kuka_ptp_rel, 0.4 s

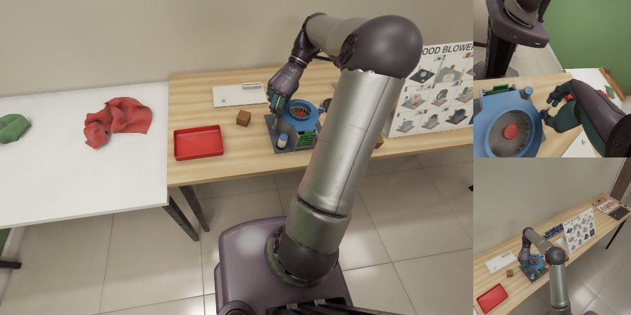R joints 24 41 14 73 15 100 -144, 496 -65 124, -3 6 -100, -66 75 6, 22, tips 15 28 124, 23 65 126, 6 66 125, -10 40 66, -22 39 59. Torso joints 656. Base. Camera 10 144 646, 51 -7 -86, -13 -99 0

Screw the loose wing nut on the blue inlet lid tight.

PTP_REL {A1 -1.60, A2 2.94, A3 12.64, A4 -0.79, A5 -25.50, A6 6.04, A7 -22.89}
